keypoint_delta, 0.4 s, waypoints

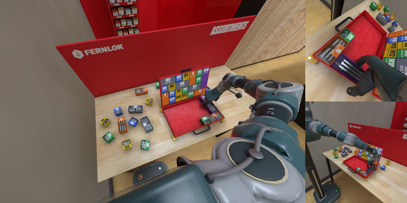R 449 660 445, 29 95 13, -89 32 -32, 76, tips 15 2 124, 24 94 125, 6 93 126, -10 41 63, -22 40 57. Base. Head -20 55. Camera 712, 0 82 57, 100 0 0

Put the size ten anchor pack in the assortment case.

R490481497497502498504499502t500500500i500497500m500498500r500500503l501500502 B500500500
